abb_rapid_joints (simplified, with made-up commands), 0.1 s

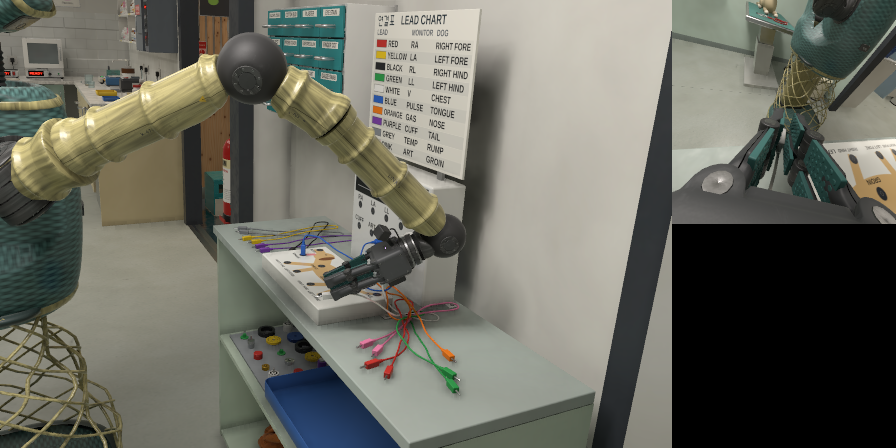R joints 128 34 -3 78 -13 -109 7, 606 -523 868, -80 38 -46, 41 91 5, 11. Torso joints 495. Base. Camera 55 -1498 1328, 47 84 -29, 88 -48 4
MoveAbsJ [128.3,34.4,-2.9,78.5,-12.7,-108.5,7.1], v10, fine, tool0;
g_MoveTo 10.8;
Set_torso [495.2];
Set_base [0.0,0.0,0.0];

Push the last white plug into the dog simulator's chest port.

MoveAbsJ [137.0,34.5,-1.5,83.0,-17.2,-102.7,4.7], v400, fine, tool0;
g_MoveTo 0.2;
